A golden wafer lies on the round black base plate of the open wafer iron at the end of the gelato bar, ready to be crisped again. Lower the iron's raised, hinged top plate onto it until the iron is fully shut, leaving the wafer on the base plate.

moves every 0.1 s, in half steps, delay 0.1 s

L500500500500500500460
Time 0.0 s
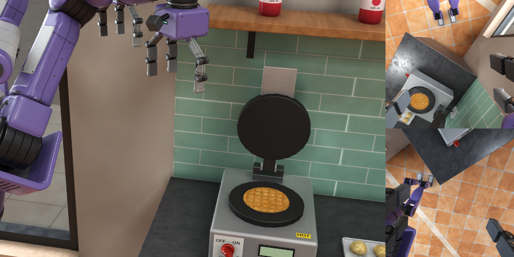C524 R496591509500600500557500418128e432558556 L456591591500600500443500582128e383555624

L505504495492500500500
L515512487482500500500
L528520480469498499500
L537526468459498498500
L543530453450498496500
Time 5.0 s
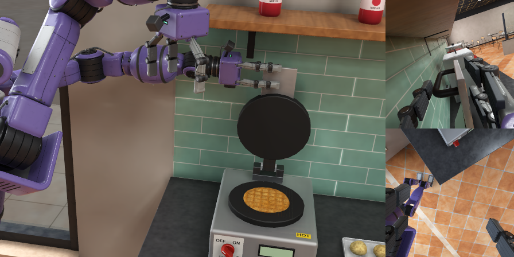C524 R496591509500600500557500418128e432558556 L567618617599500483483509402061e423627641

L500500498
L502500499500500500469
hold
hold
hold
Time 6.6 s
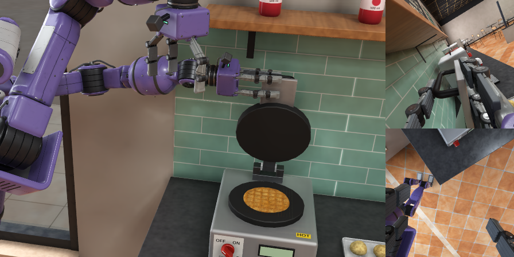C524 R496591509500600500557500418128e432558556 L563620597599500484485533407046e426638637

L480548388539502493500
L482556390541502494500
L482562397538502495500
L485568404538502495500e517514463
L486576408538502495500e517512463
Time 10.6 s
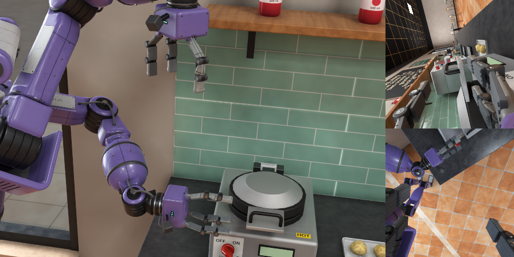C524 R496591509500600500557500418128e432558556 L526691535598500483500600500070e434657617

L450468494e507456504
L470476495e504476501
L486490497
hold
hold
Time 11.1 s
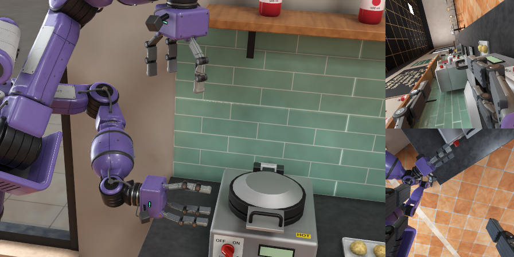C524 R495591509500600500557500418128e432558556 L514684534598500483500600500070e435648619

L500500500
hold
hold
hold
hold
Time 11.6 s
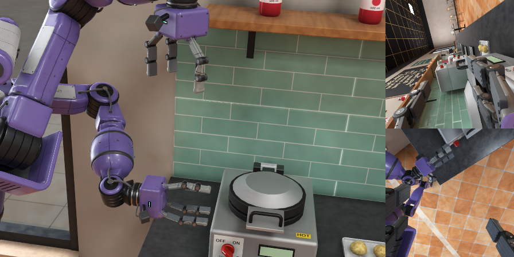C524 R495591509500600500557500418128e432558556 L514683534598500483500600500070e435648619

hold
hold
hold
hold
hold
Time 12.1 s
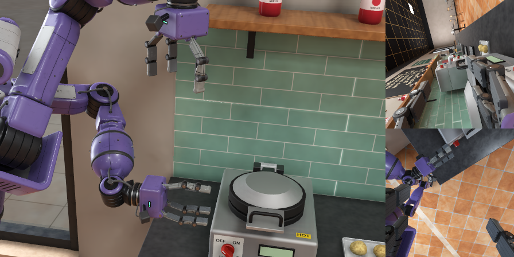C524 R496591509500600500557500418128e432558556 L514684534599500483500600500070e435648619

done
